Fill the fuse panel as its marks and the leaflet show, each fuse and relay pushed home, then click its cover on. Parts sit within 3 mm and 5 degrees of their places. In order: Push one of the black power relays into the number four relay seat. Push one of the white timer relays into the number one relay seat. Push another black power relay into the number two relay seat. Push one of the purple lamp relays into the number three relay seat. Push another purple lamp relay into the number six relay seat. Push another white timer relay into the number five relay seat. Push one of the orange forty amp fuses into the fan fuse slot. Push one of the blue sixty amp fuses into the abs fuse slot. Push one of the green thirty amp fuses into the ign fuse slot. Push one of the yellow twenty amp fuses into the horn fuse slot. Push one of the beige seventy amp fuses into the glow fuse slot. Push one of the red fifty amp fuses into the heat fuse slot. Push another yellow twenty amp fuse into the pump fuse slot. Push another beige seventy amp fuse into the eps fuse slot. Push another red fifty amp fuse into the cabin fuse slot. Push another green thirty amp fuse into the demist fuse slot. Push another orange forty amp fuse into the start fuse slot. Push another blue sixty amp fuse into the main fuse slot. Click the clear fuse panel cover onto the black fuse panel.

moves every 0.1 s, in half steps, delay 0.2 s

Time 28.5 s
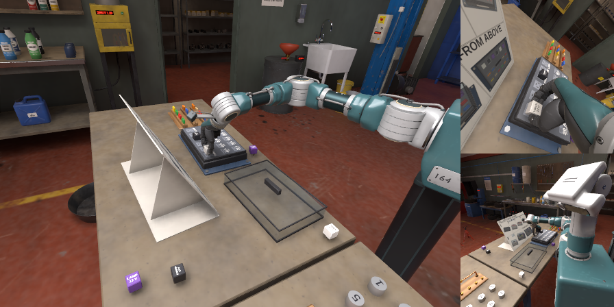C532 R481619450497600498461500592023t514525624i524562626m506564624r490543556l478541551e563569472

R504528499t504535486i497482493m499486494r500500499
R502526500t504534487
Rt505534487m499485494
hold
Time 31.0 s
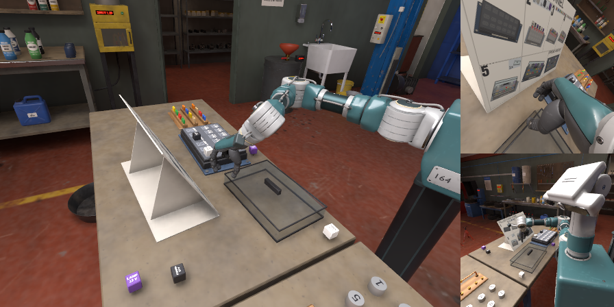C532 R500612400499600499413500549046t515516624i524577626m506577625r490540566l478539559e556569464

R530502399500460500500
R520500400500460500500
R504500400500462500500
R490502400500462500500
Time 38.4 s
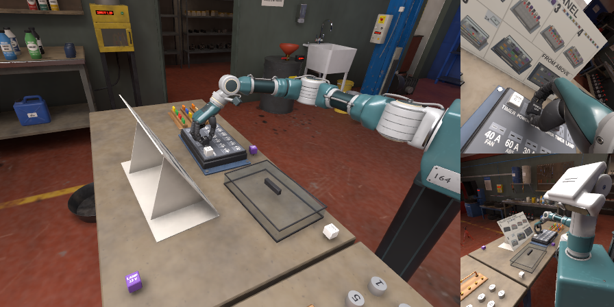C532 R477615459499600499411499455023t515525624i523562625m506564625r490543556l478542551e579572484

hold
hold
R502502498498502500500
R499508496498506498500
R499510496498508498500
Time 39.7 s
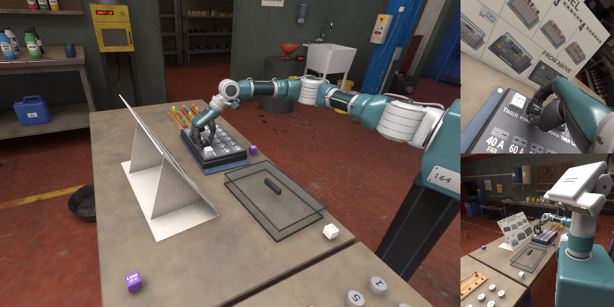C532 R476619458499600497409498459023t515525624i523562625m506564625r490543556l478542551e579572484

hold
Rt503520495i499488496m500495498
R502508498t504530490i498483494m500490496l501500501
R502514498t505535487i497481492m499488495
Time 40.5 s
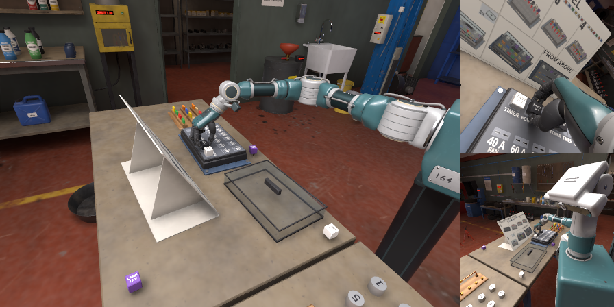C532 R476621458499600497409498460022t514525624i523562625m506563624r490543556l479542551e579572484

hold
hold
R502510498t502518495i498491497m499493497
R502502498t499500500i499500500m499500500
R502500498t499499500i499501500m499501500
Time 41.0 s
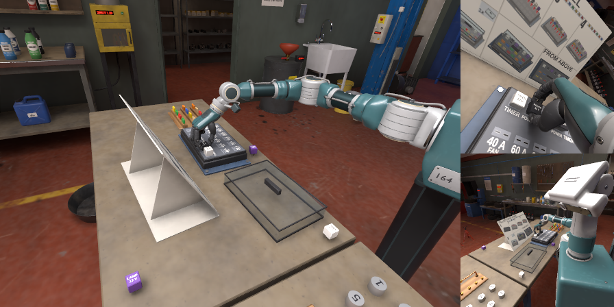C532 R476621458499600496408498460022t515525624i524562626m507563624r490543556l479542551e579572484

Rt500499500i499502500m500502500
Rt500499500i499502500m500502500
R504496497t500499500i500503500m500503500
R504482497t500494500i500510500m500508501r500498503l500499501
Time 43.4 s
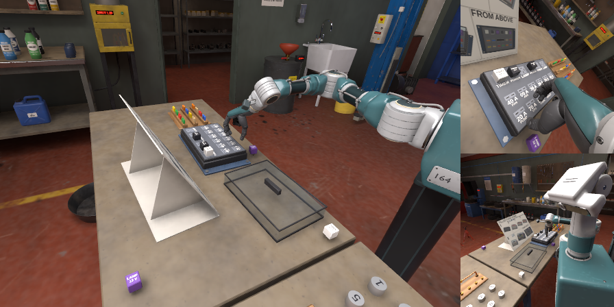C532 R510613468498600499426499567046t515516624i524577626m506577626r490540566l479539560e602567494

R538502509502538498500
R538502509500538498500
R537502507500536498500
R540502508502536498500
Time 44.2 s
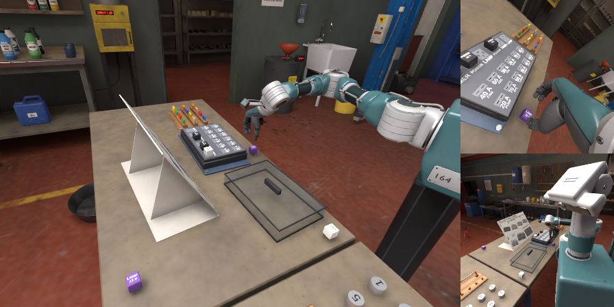C532 R526617472499600500470500595046t515516624i524577626m506577626r490540566l479539560e603567494

R506536499
R502520500500500500500
R500506498
hold
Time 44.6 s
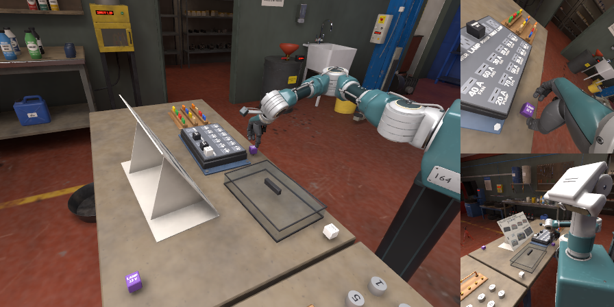C532 R527623472500600500474500597046t515516624i524577626m506577626r490540566l479539560e602565494

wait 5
R500500498
hold
hold
hold
R502516500t500505500i500494500m500495500
R502532502
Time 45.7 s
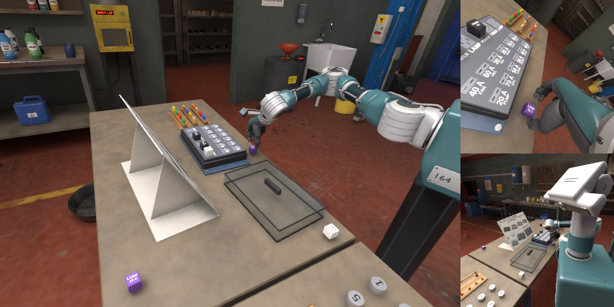C532 R526624472500600500474500596045t515516624i524577626m506577626r490540566l479539560e602565494

R502536502t500505500i500494500m500495500
R502532500t500504500i500494500m500495500
R502518498t500504500i500494500m500495500
R502506498t500504500i500493500m500494500
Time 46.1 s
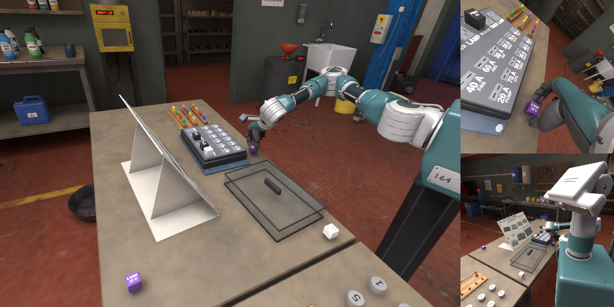C532 R527631473500600500474500596033t515522624i524569626m506571626r490540566l479539560e601564493

Rt500505500i500493500m500494500
Rt499500500i500498500m500494500
Rt500502499i500497499m500499499
Rt501509498i499495498m500498498r500500499l500500499
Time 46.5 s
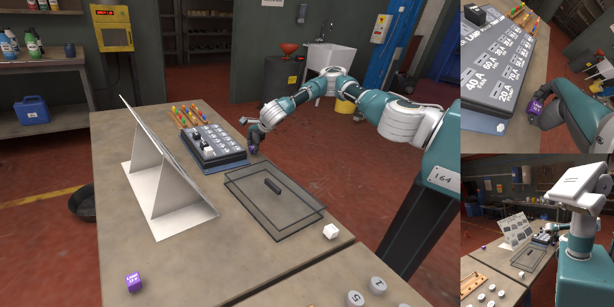C532 R527631473500600500474500596025t515524625i524564626m506564626r490540566l479539560e601564493

Rt501515497i499493498m500496498r500500497l500500497
R502496500t502517496i499492498m500494498
R502482500r500500497l501500497
R500464498i498491497m499493497r500500497
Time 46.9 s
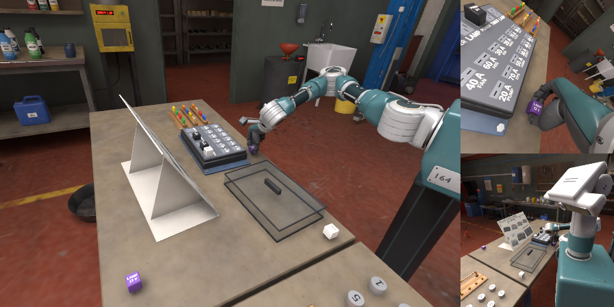C532 R527631473500600500474500596023t515526624i524563626m507564625r490540563l479539557e601564493

R499442496i498490497r500500497l501501498e508502503
R500424498r500500497l500500498e506502501
R492414497500492500500e502494500
R479420497500482500500m500494498r500501497l500500498e500472498
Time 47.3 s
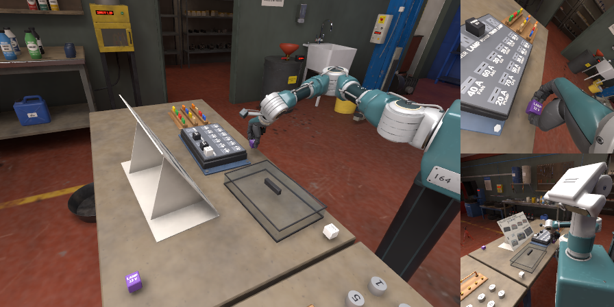C532 R527620473500600500474500596023t515525624i524563626m506564625r491540560l479540554e603564494

R469452496500472500500e500472498
R463482495500464500500
R461496496500462500500r499501499l500501499
R461500494500462502500
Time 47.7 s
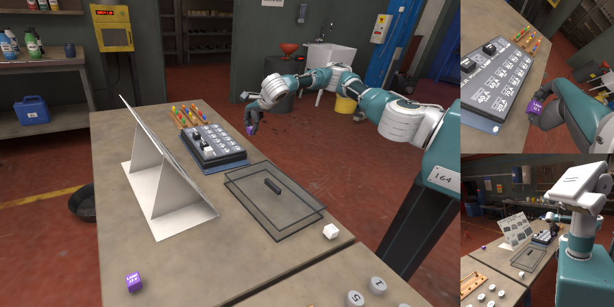C532 R520609472500600500455500589023t515525624i524563626m506564625r491541558l479540552e603560494

R461500494500462502500
R461498494500462502500r500501499l500501499
R461498496500462500500
R461500496498462500500
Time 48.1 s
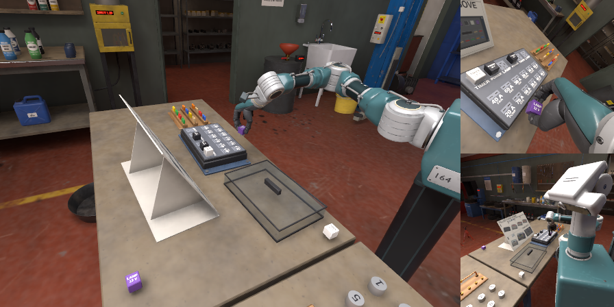C532 R512608471500600500432500573023t515525624i524563626m506564625r490541557l478541552e603560493

R461500494498462502500
R461498494500462502500e488514498
R461498494500462502500
R459498496500462502500
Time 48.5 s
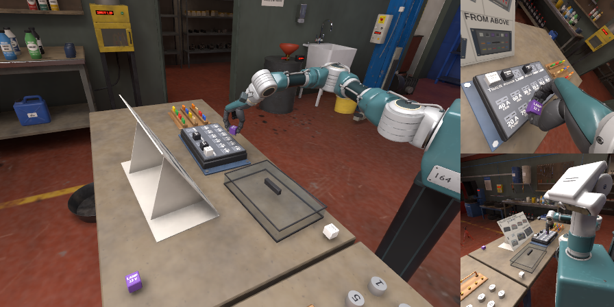C532 R503609471500600500414500550023t515525624i524563626m506564625r490542556l478542551e601562493

R461498496500462502500
R461498494500462500500
R461498496498462500500
R461498496498462500500
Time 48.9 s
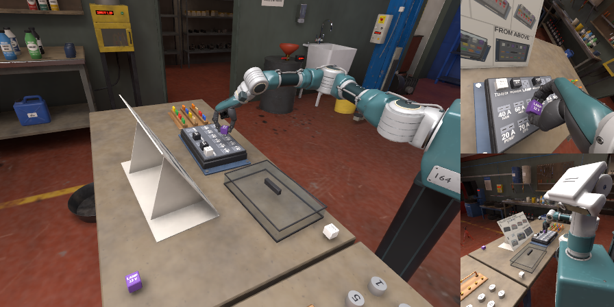C532 R494608470500600500403500524023t515525624i524563626m506564625r490542556l478542551e596563492

R461500496500462502500
R461498494500462502500
R461498496500462500500
R461498496500462500500
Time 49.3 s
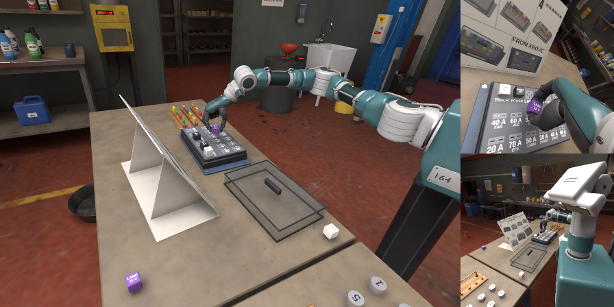C532 R485608469500600499400500495023t515525624i524563626m506564625r490542556l478542551e590565490

R461498496500462502500
R463500495500464502500
R467514497500468500500
R473528496500472500500
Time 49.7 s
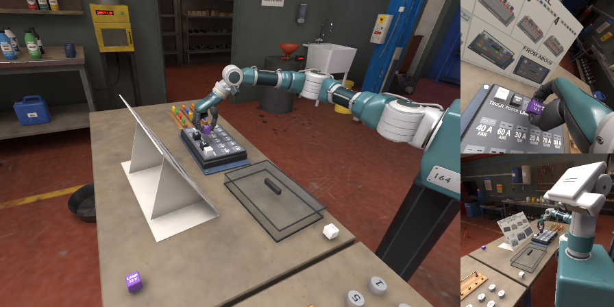C532 R476609469500600499405500467023t515525624i524563626m506564625r490542556l478542551e580567485

R486536498500484502500
R498534498500494502500
R504520499
hold
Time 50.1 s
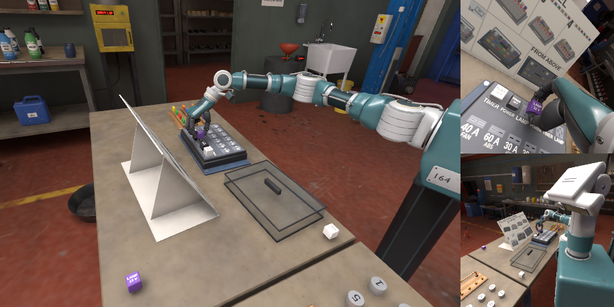C532 R471616468500600499411500455023t515525624i524563626m506564625r490542556l478542551e574569481

hold
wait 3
R506498499
hold
R504496499
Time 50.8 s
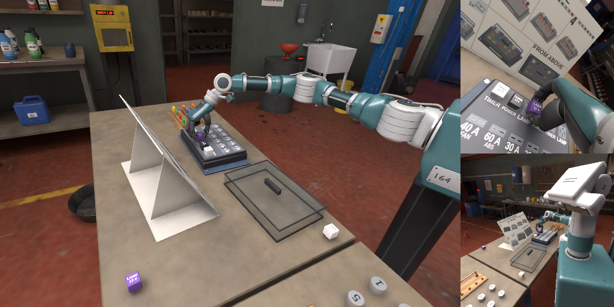C532 R472617468500600499411500455023t515525624i524563626m506564625r490542556l478542551e574569481

hold
hold
R502502498500502500500
R502506498500504502500
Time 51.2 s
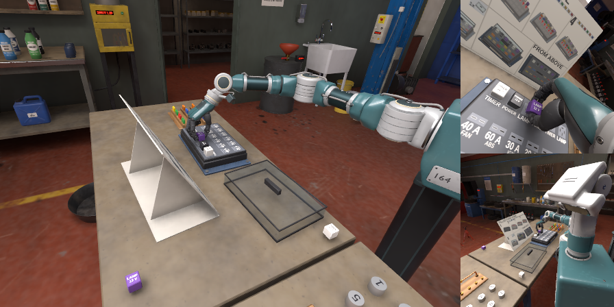C532 R472617469500600499411500455023t515525624i524563626m506564625r490542556l478542551e575569481

R504506497500504502500
R504504497498504502500
R504504497
R504506497500502500500
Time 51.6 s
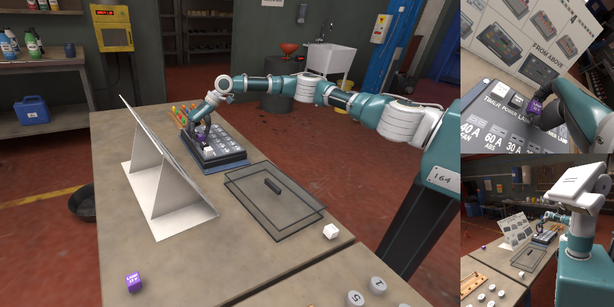C532 R472618468499600499410499457023t515525624i524563626m506564625r490542556l478542551e575569482

R502508500
R502508500
hold
hold
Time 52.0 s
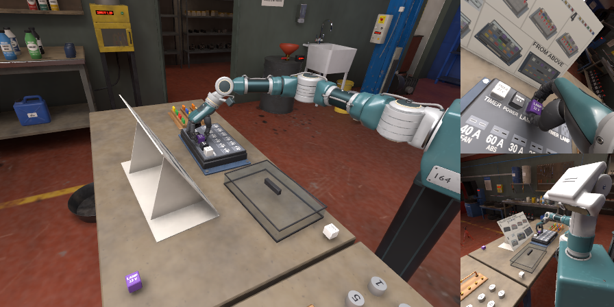C532 R472619468499600498409498459023t515525624i524563626m506564625r490542556l478542551e575569482

R502508498t503519495i498489497m500492498r500501500
R504514497t504529490i498483494m499488495
R504522497t505534487i497481493m499485494
R504528499t505535487i497480493
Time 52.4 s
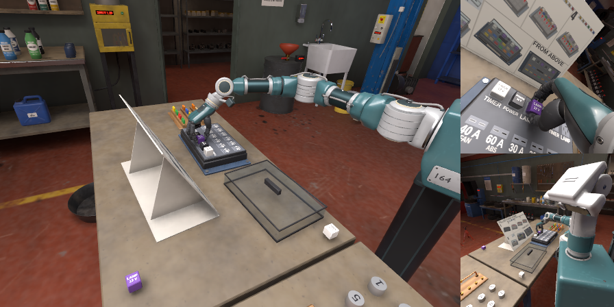C532 R472620468499600498409498459023t515526624i524563626m506564625r490542556l478542551e575569482

R502526500
R502520500i497480492
Rt504534487i497481493m499484493
hold
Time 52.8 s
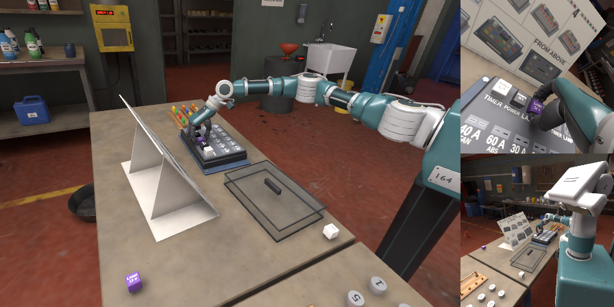C532 R472622468498600498409497459022t515526624i525562626m506563625r490543556l478542551e575569482

hold
R504510497t502518495i498491497m500492497
R504502497t500501500i499500500m501500500
R504502497t500499500i500501500m500501500
Rt500499500i500502500m500502500
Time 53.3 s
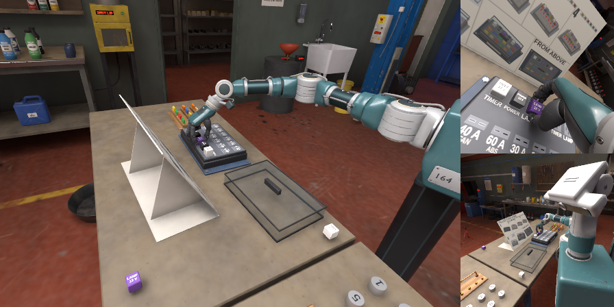C532 R471622468499600498409498459023t515525624i525563626m506564625r490543556l478542551e575569482

Rt500499500i500502500m500502500
R506494497t500498500i500502500m500503500
R504480497t500493499i500510499m500508500r500499502l500500502
R502464498t500492499i499512499m500510500r500498506l500499503
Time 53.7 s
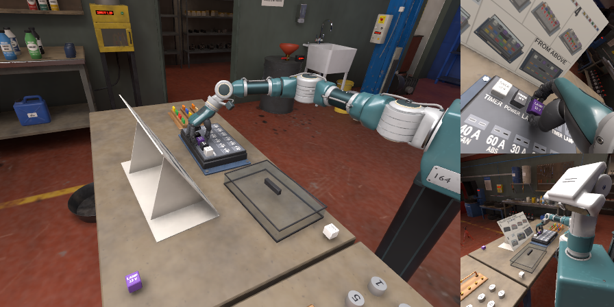C532 R472622468499600499409499459028t515523625i525565626m506567625r490543556l478542551e575569482

R502452498t500495500m500508500l501497504e496504499
R504450499l501498505e493504497
R504466499r500500502l500500503e493502497
Rt501501500r500500502l500500503
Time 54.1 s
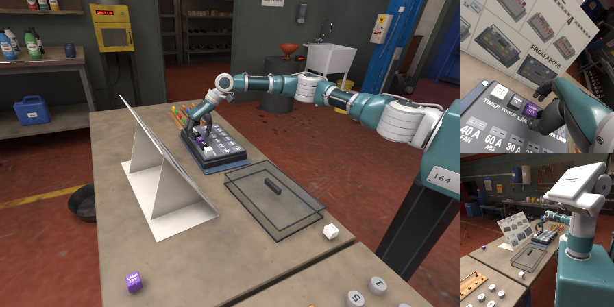C532 R472613468499600498409498459046t514516624i524577625m506576625r490541562l479539556e576569482

R502498498r500500502
Rr500500502
Rr500500502l500500501
hold
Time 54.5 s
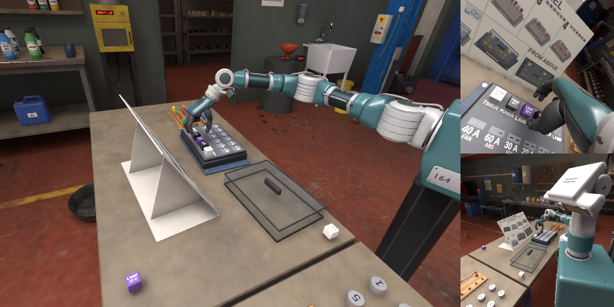C532 R472612468499600498409499459046t515516624i524577625m506577625r490541565l479539559e575569482

B498497501
B492490502
B483481505
B475472507
B469465508
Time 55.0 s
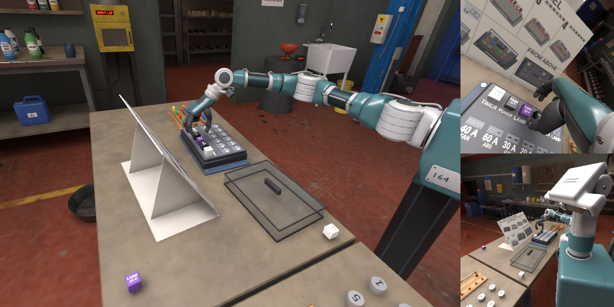C532 R471612471499600499409499458046t515516624i524577625m506577625r490541566l478539559e574569486

B467463508
B468464508
B472468508
B479475506
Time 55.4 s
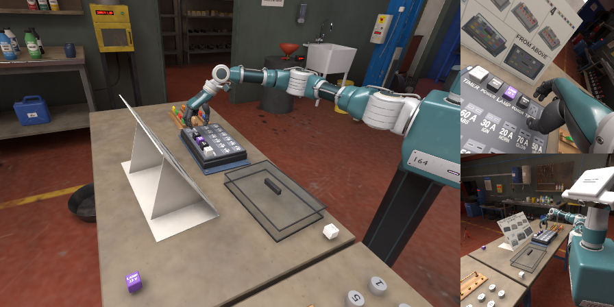C532 R468612489499600498410499456046t515516624i524577625m506577625r490541566l478539559e571569505

B487485504
B495494502
B501495501
B505489502
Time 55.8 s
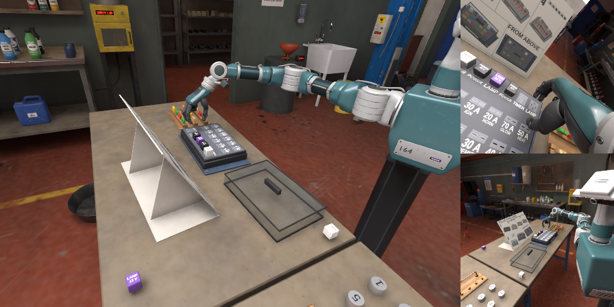C532 R466612496499600498411498454046t515516624i524577625m506577625r490541566l478539559e569569514

B507480503
B509472505
B510465506
B511461506
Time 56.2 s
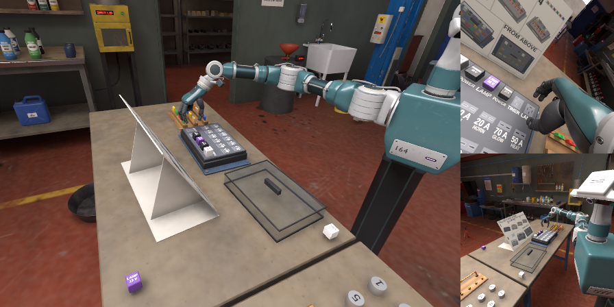C532 R458612497499600498411498454046t515516624i524577625m506577625r490541566l478539559e560569516

B512460506
B512460506
B512462507
B510466506
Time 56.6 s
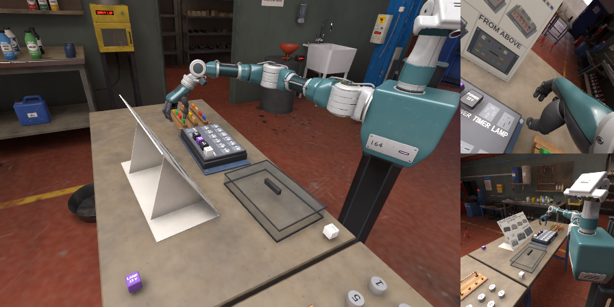C532 R440612501499600498412499452046t515516624i524577625m506577625r490541566l478539559e542569522

B509471505
B507477504
B505485502
B502493501
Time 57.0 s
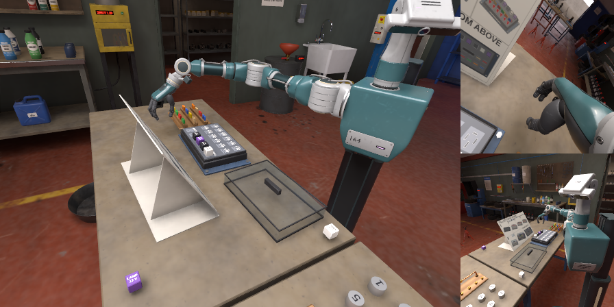C532 R426612503499600498413499451046t515516624i524577625m506577625r490541566l478539559e529569526

hold
hold
hold
hold
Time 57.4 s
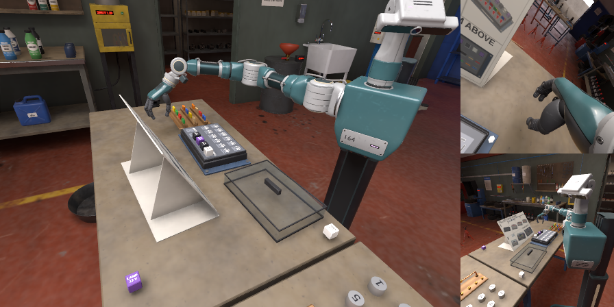C532 R425612503499600499413499450046t515516624i524577625m506577625r490541566l478539559e527569527

hold
hold
hold
R512498486
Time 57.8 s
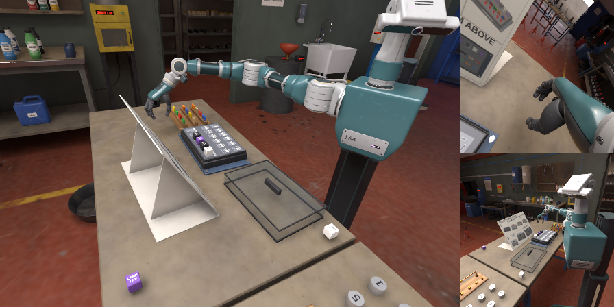C532 R425612503499600498413499450046t515516624i524577625m506577625r490541566l478539559e527569526

R524498470
R537498450
R549498432
R559498417
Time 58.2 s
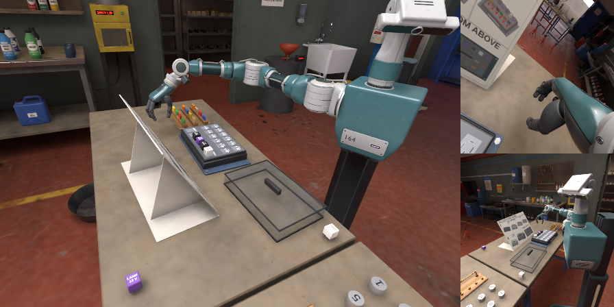C532 R429612497499600499413499450046t515516624i524577625m506577625r490541566l478539559e530568529

R564498410
R565498408e511500508
R565500406
R565500406
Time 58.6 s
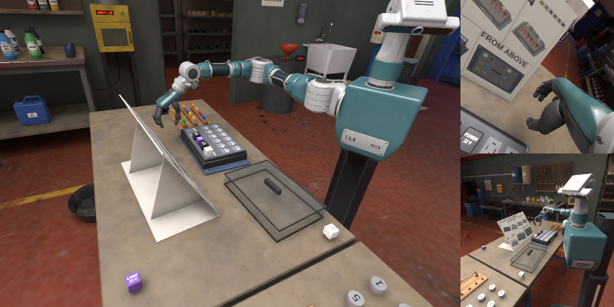C532 R442612479499600499413498451046t515516624i524577625m506577625r490541566l478539559e535567532

R565500406
R565498406
R565498408
R565498408e473506482
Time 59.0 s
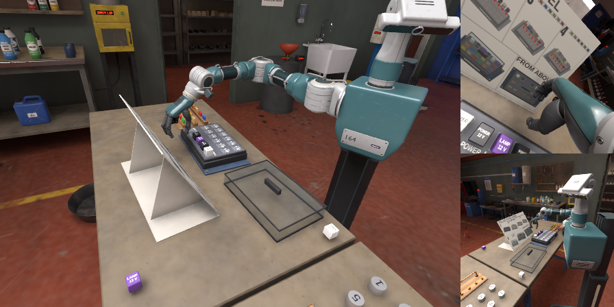C532 R457612456499600499413498451046t515516624i524577625m506577625r490541566l478539559e534565531

R565498406
R565498406
R565498406
R563498406
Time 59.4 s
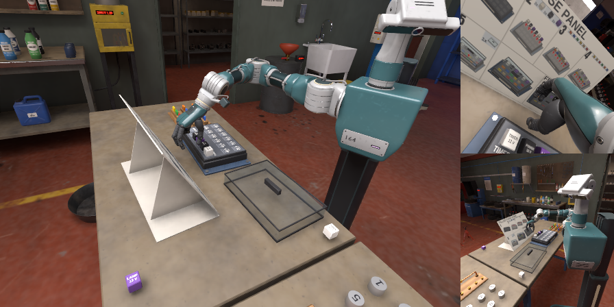C532 R469611438499600499413498451046t515516624i524577625m506577625r490541566l478539559e526566526

R561498406
R559494405
R559494403502500498500
R556492401
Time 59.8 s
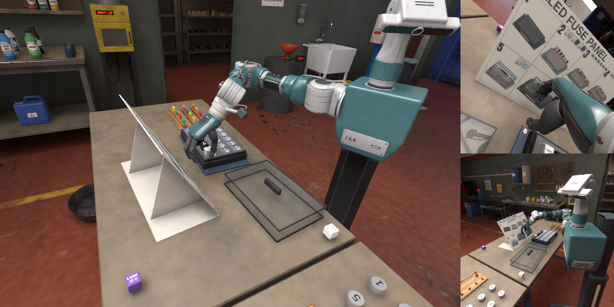C532 R482611417499600498413498451046t515516624i524577625m506577625r490541566l478539559e513568513

R552490399
R548488400e450498390
R544486399
R531486396
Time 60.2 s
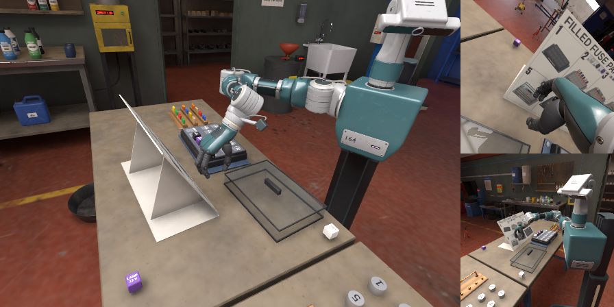C532 R493609395500600499413500451046t515516624i524577625m506577625r490541566l478539559e500570490

R517492392502498500500
R494494392
R475500397e496498404
R452504406e501498423
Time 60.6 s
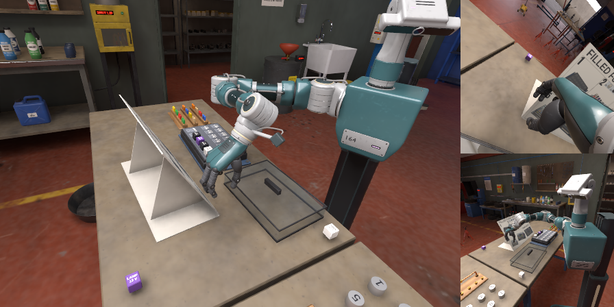C532 R495607369501600500413501450046t515516624i524577625m506577625r490541566l478539559e495571464

R435508414e504500433
R424512422
R417514429
R414514434
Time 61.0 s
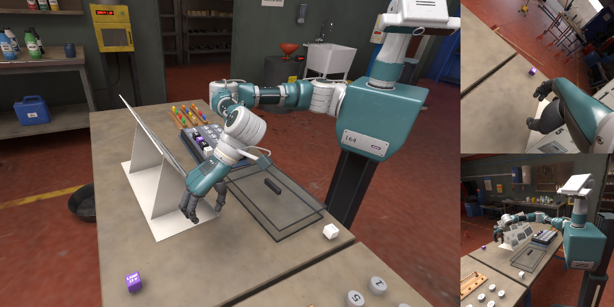C532 R482609352501600501413501450046t515516624i524577625m506577625r490541566l478539559e496570447

R412514434
R412516434
R412518436
R421526445
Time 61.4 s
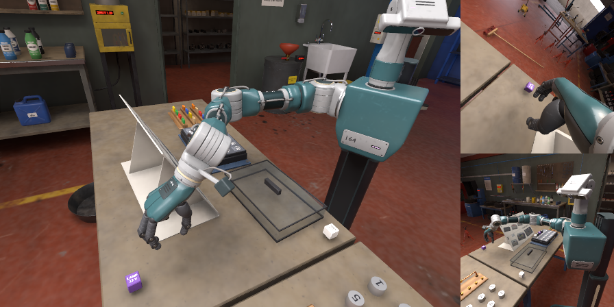C532 R464612337501600501413502450046t515516624i524577625m506577625r490541566l478539559e500572432

R437534457
R460538475499502504500
R483534492
R494520501
